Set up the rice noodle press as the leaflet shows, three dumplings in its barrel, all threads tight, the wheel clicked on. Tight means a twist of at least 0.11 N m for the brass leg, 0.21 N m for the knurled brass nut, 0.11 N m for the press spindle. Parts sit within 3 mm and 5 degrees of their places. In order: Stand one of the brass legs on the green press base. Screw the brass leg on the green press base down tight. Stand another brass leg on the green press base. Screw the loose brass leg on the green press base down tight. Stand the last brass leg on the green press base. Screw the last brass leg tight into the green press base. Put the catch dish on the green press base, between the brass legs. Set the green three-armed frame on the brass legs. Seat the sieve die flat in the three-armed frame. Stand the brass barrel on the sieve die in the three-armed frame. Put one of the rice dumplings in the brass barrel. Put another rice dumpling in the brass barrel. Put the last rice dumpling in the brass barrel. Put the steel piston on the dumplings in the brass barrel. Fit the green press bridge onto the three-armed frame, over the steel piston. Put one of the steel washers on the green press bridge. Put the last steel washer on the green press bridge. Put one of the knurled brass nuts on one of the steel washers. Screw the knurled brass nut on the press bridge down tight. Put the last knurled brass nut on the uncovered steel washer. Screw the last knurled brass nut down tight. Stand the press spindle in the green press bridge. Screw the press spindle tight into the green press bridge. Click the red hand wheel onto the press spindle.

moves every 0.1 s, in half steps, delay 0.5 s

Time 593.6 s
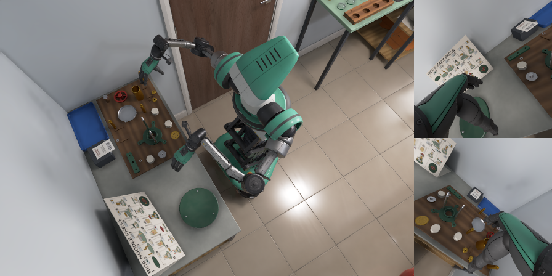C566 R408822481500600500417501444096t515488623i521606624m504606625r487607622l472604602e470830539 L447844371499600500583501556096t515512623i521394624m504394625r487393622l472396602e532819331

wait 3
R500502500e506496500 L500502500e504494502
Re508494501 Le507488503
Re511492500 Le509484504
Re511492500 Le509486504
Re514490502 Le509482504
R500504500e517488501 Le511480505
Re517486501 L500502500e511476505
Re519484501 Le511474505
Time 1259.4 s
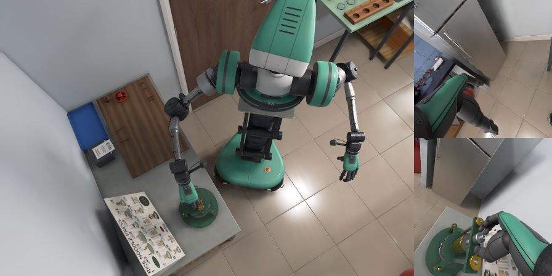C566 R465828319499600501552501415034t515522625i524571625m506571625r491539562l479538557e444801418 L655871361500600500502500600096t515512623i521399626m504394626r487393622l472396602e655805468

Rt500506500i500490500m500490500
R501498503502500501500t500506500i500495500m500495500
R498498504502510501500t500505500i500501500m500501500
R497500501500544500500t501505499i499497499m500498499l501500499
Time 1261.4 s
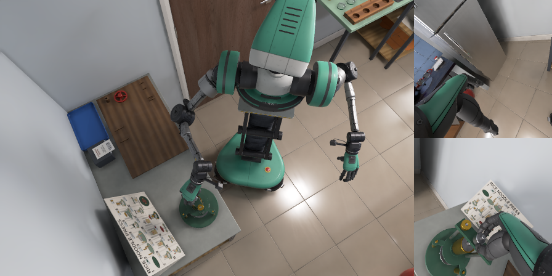C566 R465829319501600500424500436020t514528624i524564625m506563625r490541558l479540553e454808411 L655871361500600500502500600096t515512623i521399626m504394626r487393622l472396602e655805468

Rt503513496i499493498
R501498498500498500500t501506498i499497499m500498499
R500498500500494500500t500499500i500501500m500501500r500499500l500499500
R500496500501464498500
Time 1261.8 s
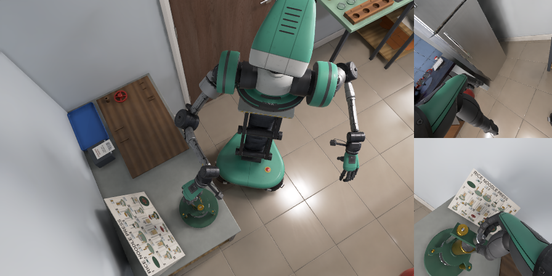C566 R465829319500600500416500446020t514528624i524564625m506563625r490542557l478541551e456808408 L655871361500600500502500600096t515512623i521399626m504394626r487393622l472396602e655805468

R501496498501422498500t500499500i500502500m500502500
R500498500501396498500t500498500i500502500m500502500
R498496504501390498500t500497500i500504500m500504500
R497496503499390497500t500496500i500504500m500505500r500499502l501500501
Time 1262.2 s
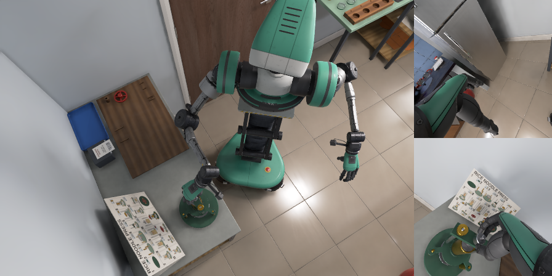C566 R465829319500600500417500445022t514527624i524565625m506564625r490542556l478542551e456807408 L655871361500600500502500600096t515512623i521399626m504394626r487393622l472396602e655805468

R498498499499390497500t500498500r500499506l501499505
R499498497499390497500r500500505
R499498497499390497500r500500504l500499503
R498502499499390497500r500500502l500500502
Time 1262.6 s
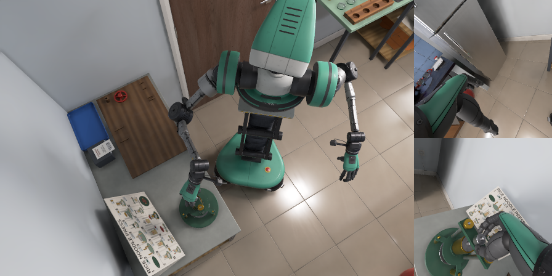C566 R465828319499600501471501404027t515525624i524567625m506567625r490541556l478541551e446804419 L655871361500600500502500600096t515512623i521399626m504394626r487393622l472396602e655805468

R500504500499390497500r500500502
R502502501501390498500r500500502l500500502
R503500499501392498500t501501500i499499500m500499500r500500503l501499503
R503498499500424500500t501507500i499493500m500493500
